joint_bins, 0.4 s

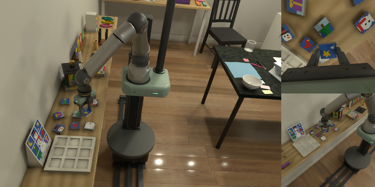R joints 7 31 -37 110 25 47 -111, 422 -284 911, 0 0 -100, -80 60 0, 47. Torso joints 494. Base. Camera 1343 -91 1799, -78 7 -63, 1 100 10

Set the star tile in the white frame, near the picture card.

118 149 107 101 150 148 216 81 128 128 128 128
